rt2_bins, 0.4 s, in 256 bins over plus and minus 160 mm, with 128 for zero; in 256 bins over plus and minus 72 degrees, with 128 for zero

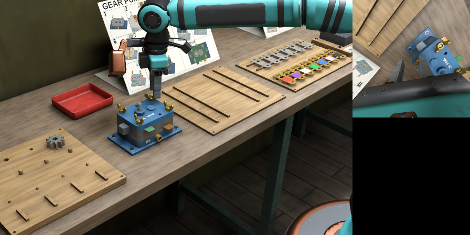R 674 -285 102, 0 0 -100, 1 100 0, 38. Camera 937 951 795, -22 -82 -53, -97 24 3

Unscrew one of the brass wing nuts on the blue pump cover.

0 148 114 129 128 128 128 166
